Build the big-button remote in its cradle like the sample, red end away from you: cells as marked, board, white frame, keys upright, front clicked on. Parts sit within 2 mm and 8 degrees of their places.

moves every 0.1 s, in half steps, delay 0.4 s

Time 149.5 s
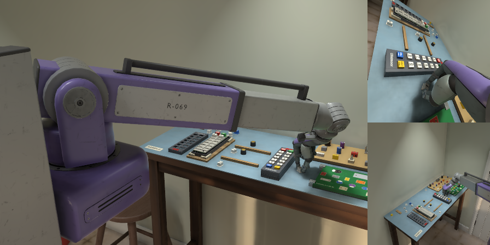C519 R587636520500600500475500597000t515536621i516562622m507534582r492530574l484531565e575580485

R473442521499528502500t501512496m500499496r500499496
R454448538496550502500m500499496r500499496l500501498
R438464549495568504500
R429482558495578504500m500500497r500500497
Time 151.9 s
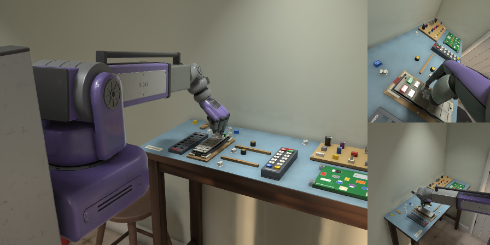C519 R526624572495598520583515447000t515536622i516562622m507532571r492528565l483531557e494567551

hold
hold
hold
hold
hold
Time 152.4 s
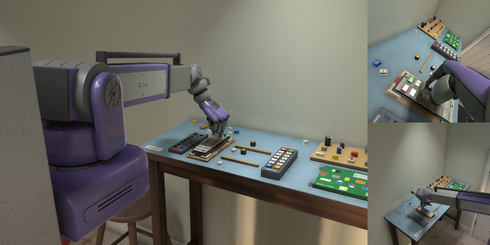C519 R526625572495598520583516446000t515536622i516562622m507532571r492528565l483531557e494568551

R500498496
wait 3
R501502498
R501506498498500499500
R501512498495502497500
R501516498493504496500
R500514496
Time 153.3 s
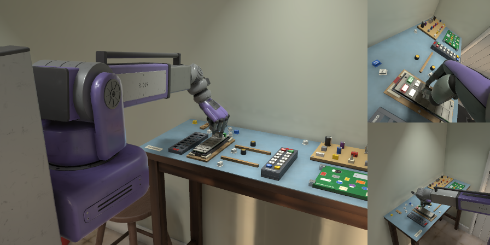C519 R526625572495598520583516446000t515536622i516562622m507532571r492528565l483531557e494568551

R500508496497502498500
R501502494
R501500494t501508497i501491498m500501499
Rt500503499i500497499m500500499r500500499
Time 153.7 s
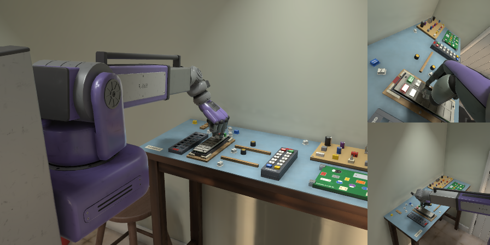C519 R526628572497598517582512444000t515536622i516562622m507532571r492528565l483531557e493571553

Rt500499500i500501500m500500501r500500501
Rm500499501r499500500
Rt500499500i500501500r500500499
Ri500501500r500500499
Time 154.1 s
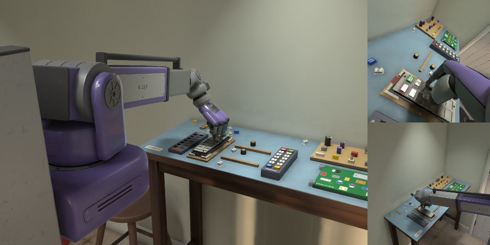C519 R526629571498599516582511444000t515536622i516562622m507532570r492528565l483531557e493572552

Rt500497500i499503501
Rt500496500i499504501
Rt500496500m500501501r500500501l500500501
Rt500497500i500501500m500501503r500500503l499500506
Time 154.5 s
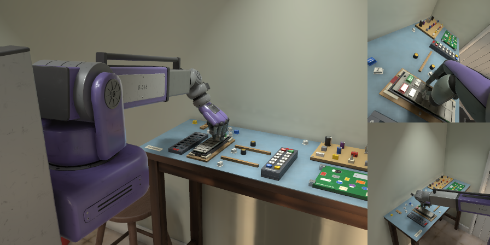C519 R526629571498599516582511444000t515534622i516564622m507532571r492528566l483531557e493572552

Ri500499500m500502510r499502507l499500505
Rm500502508r499502506l499501509
Rt501499500r500501505l500501505
Rm500501503r500502505l500501504
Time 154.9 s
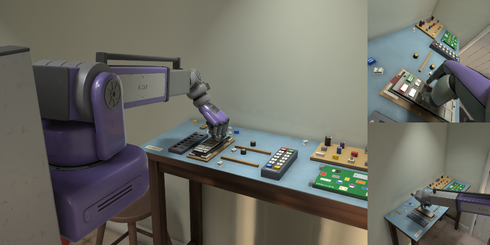C519 R526629571498599516582511444005t514530622i515568623m507532572r492528566l483531557e493572552

R499492497t500501500i500499500m499503507r500501503l500500505
R501484498t500501500r500501503l500501505
R510478499500496500500
R526476499500492500500
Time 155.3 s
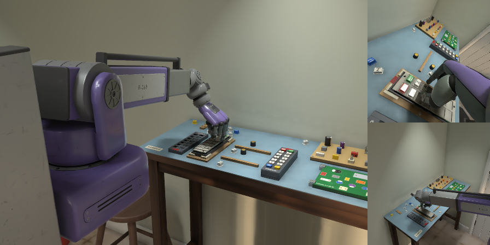C519 R526629571498599516582511444006t515529622i515567623m507534580r492530574l482532566e493572552

R555478498498482499500
R591486500496472500500
R620494501494462499500
R635498503493458496500
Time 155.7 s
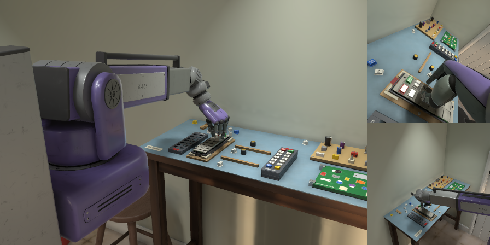C519 R527626571498599516582511445007t515530622i515566623m506536586r492531578l482532570e494570552

R641498502493456496500
R641498502494456494500
R643500501494454494500
R643500501495454492500
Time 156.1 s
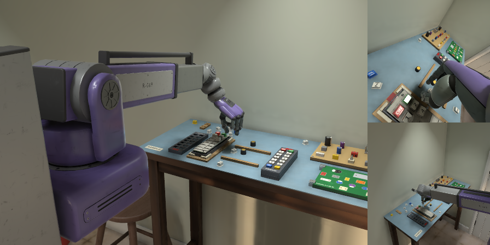C519 R542624572495599513591510459007t515530622i515566623m506537587r492531578l482532570e506568551

R643498501495454492500
R641498502495456492500
R629500502495460492500
R608502501497466494500
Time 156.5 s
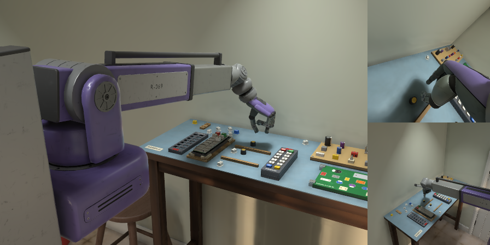C519 R573624572495600505599506492007t515530622i515566623m506537587r492531578l482532570e536569548

R573512499499476495500
R539528497500486496500
R515538498
R504534498
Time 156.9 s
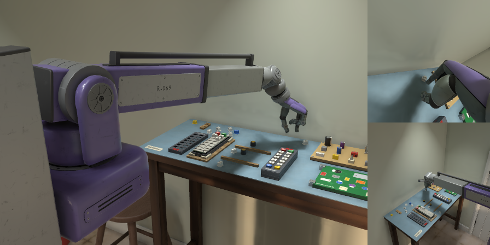C519 R597624573497600501598502517007t515530622i515566623m506537587r492531578l482532570e554569546

R501518498
R498506499
hold
hold
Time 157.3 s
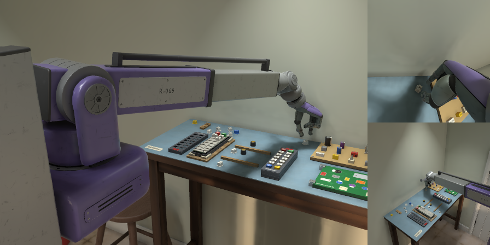C519 R607630573500600499596500529007t515530622i515566623m506537587r492531578l482532570e564576544

hold
hold
hold
R500502500
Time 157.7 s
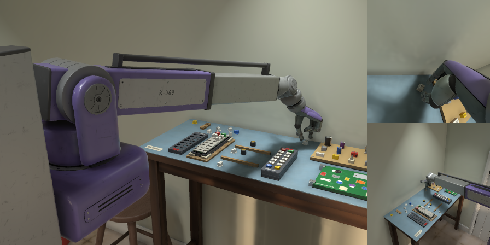C519 R607632573500600500596500528007t515530622i515566623m506537587r492531578l482532570e564577544

R500506500
R501514503500502500500
R500520504
R500518504
R501510503t500501500i500498500
R500504500t500505500i501495499
hold
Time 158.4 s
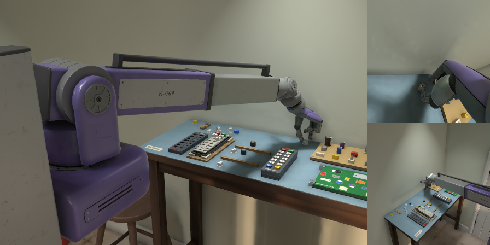C519 R607633573500600500596500528007t515530622i515566623m506537587r492531578l482532570e564578545

Rt500504500
Rt500500499i499506501
Rt501504498i500502500m500499499r500500499l501500500
Rt501509497i501496499m501498496r500499496l501499497
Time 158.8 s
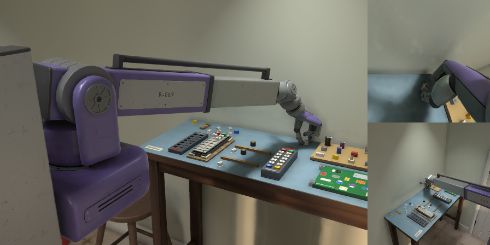C519 R607636574500600500596500528004t515531622i516564622m506537587r492531578l482532570e564581546

Rt501511496i501490498l502499496
Rm501498496r500499496
Rt501508497m500498496r500499496l502499496
Rm500498496r500499496l501499496
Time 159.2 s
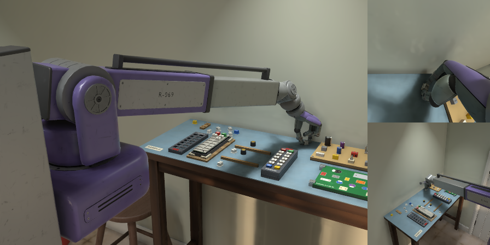C519 R607636574500600500596500528002t515534621i516565623m506537587r492531578l482532570e564581546

Rt500507498m500499496r500499496l501499496
R500490500i501491498m500499496r500499496l501499496
R497480498500502500500m500499496r500499496l501500497
R485460498501506498500t501508497m500499496r500499496l500500497
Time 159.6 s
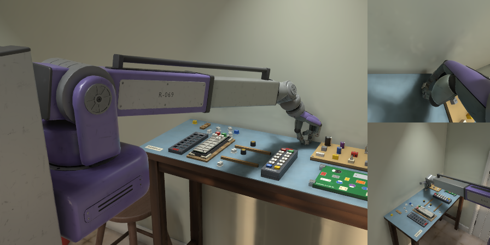C519 R607636574500600500596500528000t516537620i516564622m507534581r492530573l483531565e564581546

R466442498500510496500m500499496r500499496
R430442500498518492500
R396456503495526488500m500500497r500500497l500501499
R371474502495534485500
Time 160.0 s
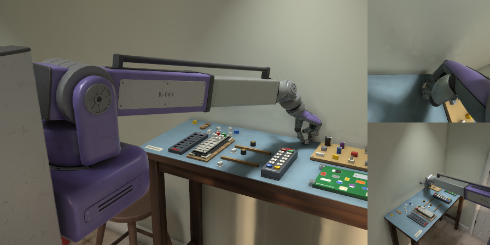C519 R607634574500600500596500527000t515537621i516563622m507532576r492528569l484530560e563578546

R359488503493538484500
R355498502493540484500m500500498r499501498l501500500
R352500503491540483500
R351500505490542485500
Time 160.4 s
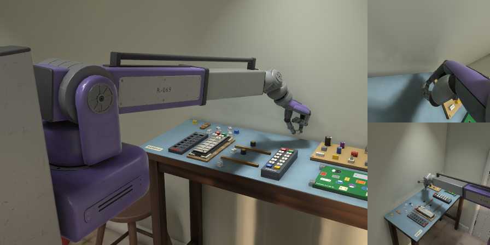C519 R592625575506600498599494513000t515537621i516563622m507532573r492528566l483530558e542572550

R355500505489542487500
R355500505487542487500
R356500503487540487500
R362500505486538489500
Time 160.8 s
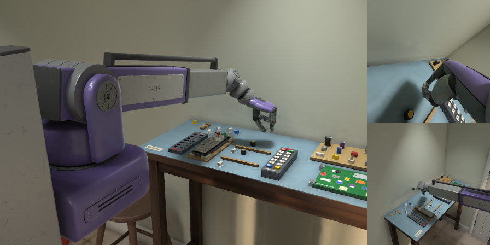C519 R568624575515599492598484491000t515537621i516563622m507532571r492528565l483531557e520574556

R374500504486536492500
R407500503490528494500
R442502500494518499500
R470506499496510500500
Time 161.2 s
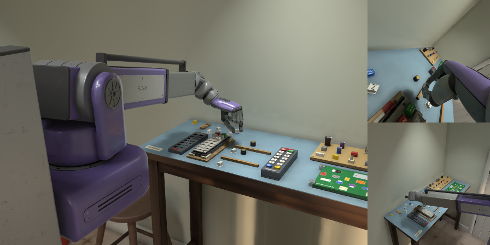C519 R537624576521595479589472464000t515537621i516563622m507532571r492529565l483531557e489578571

R489508498
hold
hold
hold
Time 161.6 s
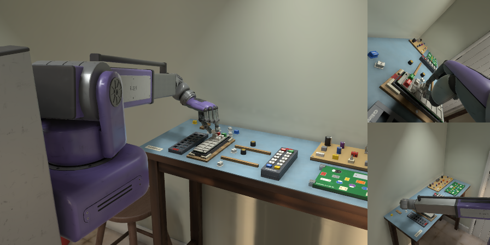C519 R520624576521593470581466452000t515537621i516563622m507532571r492529565l483531557e479581578

hold
hold
R501502498
R501506498498500496500
R500514500492500493500
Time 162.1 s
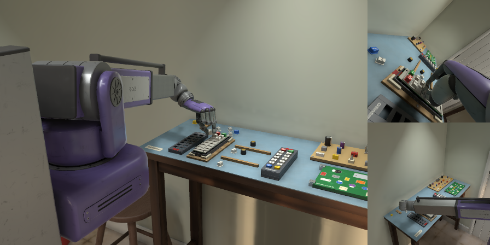C519 R519625576521593469580465451000t515537621i516563622m507532571r492529565l483531557e479582578

R500516500490500489500
R500514500
R500508500496500495500
R500502500
R499500502t501506498i501493498
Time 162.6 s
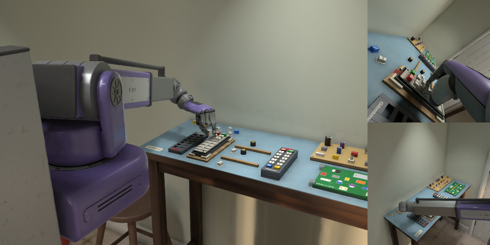C519 R519627576524590465579460452000t515537621i516563622m507532571r492529565l483531557e478586580

Rt500502500i500498500r500500499l500501500
Rt500499500i500501500r500499500l500500501
Rr499500500l500499500
Rt500499500i500501500r500501500l500499500
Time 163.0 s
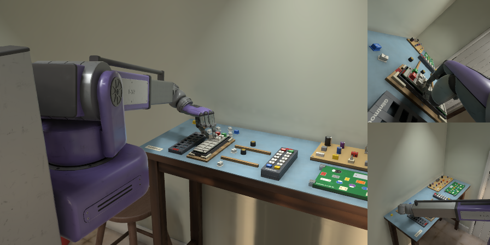C519 R519629577526589463578458453000t515537621i516563622m507532571r492529565l483531557e478588581

Rt500499500r500501500
Rt500497500i500503500
hold
Rt500495500i500503500m500500503r500500503l501500502
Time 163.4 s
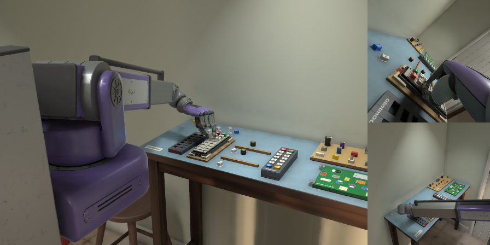C519 R519629577526589463578458453000t515535621i516565622m507532570r492528565l483530557e477588582

Rt500494501i500503501m500501507r500501505l500501508
Rt500494501m500500509r500501506l500501507
Ri499500500m499503510l500502510
Rr500501503
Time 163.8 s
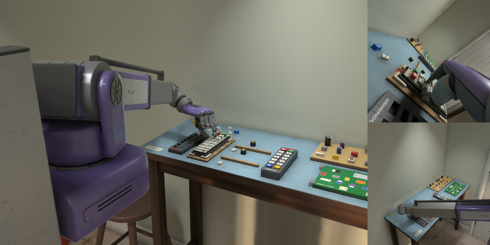C519 R519629577526589463578458453003t515532621i516568622m507532571r492529566l483530557e477588582

Rm500502504r499501503l500501506
Rt500499500m500501503r499501503l500501502
Rm500501503r499501503l500501502
R501492498m500501503l500501502
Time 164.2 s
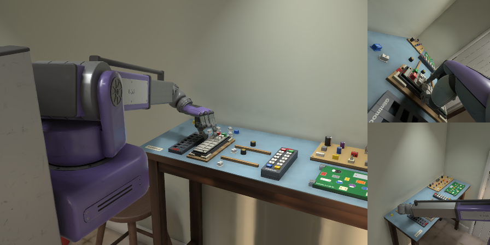C519 R519629577526589463578458453010t515526622i515569623m506534582r492530573l482531567e477588582

R501484498m500501502
R501476498500498500500t500504500i500498500
R502468501502492501500t500502500i501500500
R501472510504478505500t501506498i501495499m500500499r500499498l501500499
R500482523509460508500t500502500i500498500m500501500r500499500l501500501
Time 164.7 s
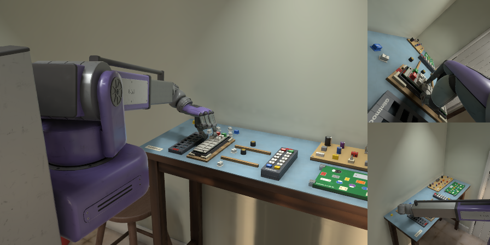C519 R519628577526589463578458453012t515526622i515569623m507536586r491532578l481532570e478587582

R500492535512442514500t500502500i500499500m499500500l501500500
R502496543513426517500t500505499i500496499m500499498r500499498l501500499
R506496548513418522500t500499500i500501500m500500501r501500500l501500501
R506496552512414523500t500499500i500499500m500500501r500501500l501500501
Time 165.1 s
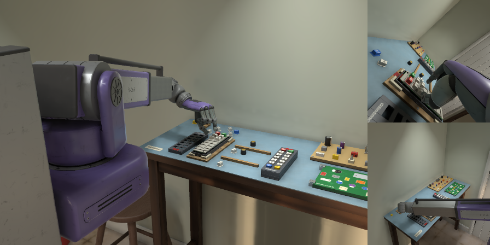C519 R520623579528590467583460460006t515530621i516566622m507536586r491531577l481532570e475582578

R506496552508416526500t500503500i500497500m500500499r500500499l501500500
R505496554505414526500t501509497i501490498m500498496r500499496l501499496
R507496555503414527500t500498501i500502500m500500501r500499500l500501501
R509496556501416526500i499505501m500501502r500500501l500501502
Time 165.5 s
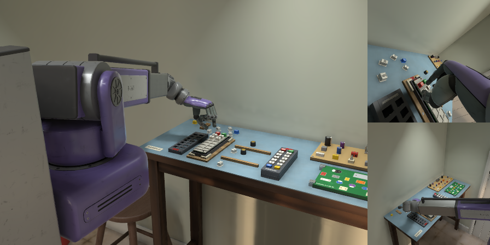C519 R520623589527596488596473502003t515532621i516565622m506536586r492531578l482532570e476576565

R511498553498424522500
R510502543496438519500
R506516529497456512500
R502534515499476509500
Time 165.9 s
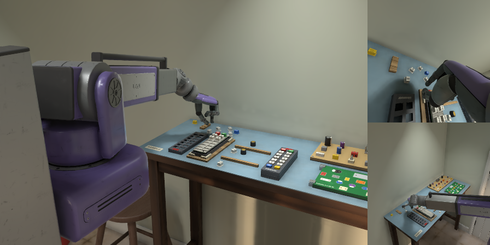C519 R520623600512599500583490555000t515534621i516561622m506535585r492531577l482532569e488571558

R502542504500490504500
R503534499
R501520498
hold
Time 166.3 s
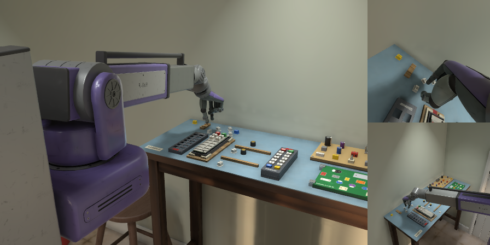C519 R521625608501600500557499582006t515530622i515566623m506536587r491531578l482532570e499572561

R499500497
hold
hold
hold
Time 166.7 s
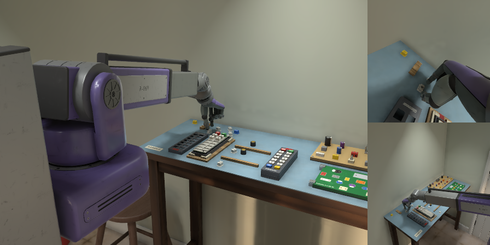C519 R521631609500600499555500583006t515530622i515566623m506536587r491531578l482532570e500576561

R501500498
R501504498
R500514500
R499518502500502500500
R498516503
R499510502t500503500i500498500
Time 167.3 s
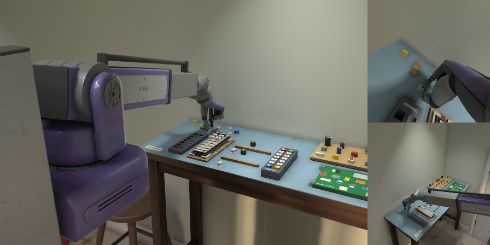C519 R521632609500600500556500583006t515530622i515566623m506536587r491531578l482532570e500576561

R500504500t500506500i501495499
R499502497
Rt500505500
Rt500502499i499503501
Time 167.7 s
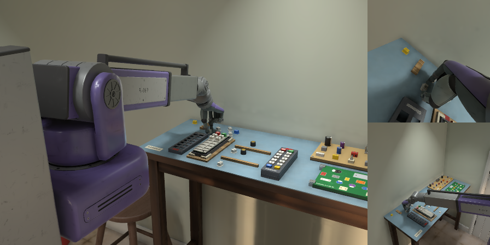C519 R521636610500600499556500583006t515530622i515565623m506536587r491531578l482532570e499579562

Rt501506498i500498500m500499498r500500497l501500499
Rt501509496i501491498m500498496r500499496l501499496
Ri502489498m500498496r500499496l502499496
Rt501510497i502487497m500498496r500499496l502499496
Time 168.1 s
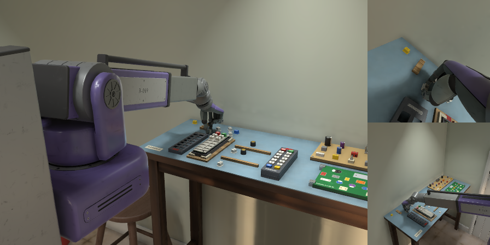C519 R521636610500600499556500583001t515534622i516564622m506536587r491531578l482532570e499580562

Ri502488497m500498496r500499496l502500496
R501494498t501512496m500499496r500499496l501499496
R501486498m501499496r500499496l501499496
R501470494502506501500m501499496r500499496l500499496
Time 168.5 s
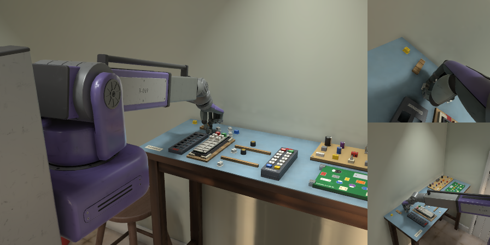C519 R521636610500600499556500583000t515536621i516563622m506535583r492530575l483531566e499580562

R502448485502514501500m500499496r500499496
R502440469500530504500m500499496r500499496l500500498
R503448448499550506500m500499496r500500496l501501498
R504466430499568509500
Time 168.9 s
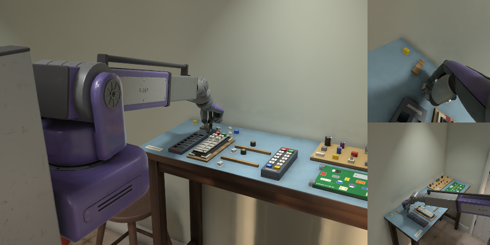C519 R521635610500600499556500583000t515536622i516562622m507533578r492529571l484530561e499579562

R504482419501580510500t502512496m500500497r500500497l500501499
R506492415503586511500
R504498414505588512500m500501498r500500497
R505500413506588510500
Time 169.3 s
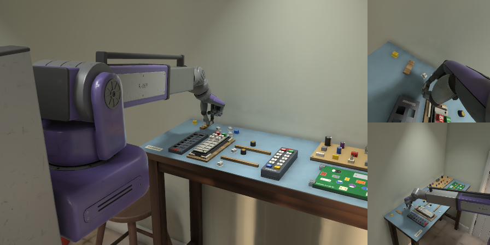C519 R521625601495600501579503561000t515536622i516562622m507532573r492529566l484531557e495569557

R504500411507588509500
R504498414507586509500
R503498420508582507500
R502498434506566506500
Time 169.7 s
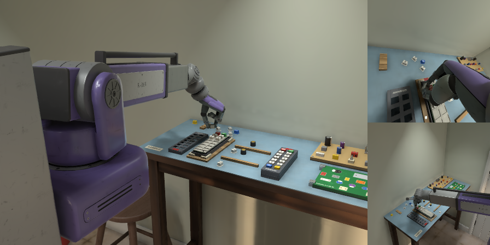C519 R522624585490599509599509508000t515536622i516562622m507532571r492528564l483531556e491568551

R500500453503546502500
R500502472502526501500
R500508488
R502508497499504502500
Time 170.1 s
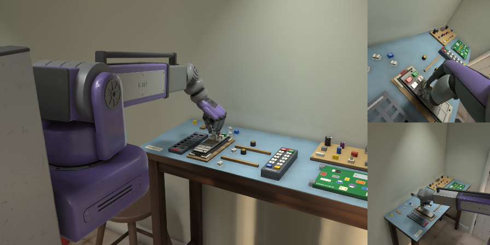C519 R523624570493598520589515457000t515536622i516562622m507533570r492528564l483531556e491567546

hold
R501500498
hold
hold
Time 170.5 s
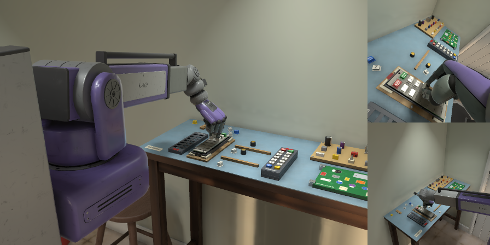C519 R523625567495598521583516447000t515536622i516562622m507533570r492528564l483531556e491568545

hold
R501500498
R501504498499500502500
R500512500498502503500
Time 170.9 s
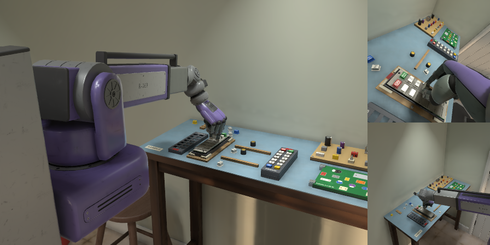C519 R523625567494598521583516447000t515536622i516562622m507533570r492528564l483531556e491568545

R500516500498504503500
R500512500498504503500
R501506498
R500502496
